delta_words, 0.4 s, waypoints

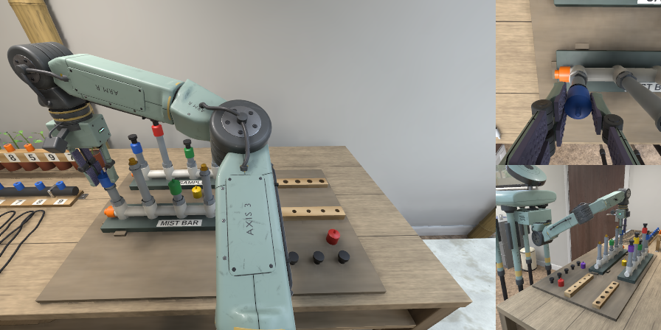R -352 310 395, 0 100 0, 100 0 3, 27. Base. Head 0 35. Camera 487, 0 58 82, 100 0 0

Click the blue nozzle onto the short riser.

R down 17 tipaway 0 close 11 B500500500 E501499
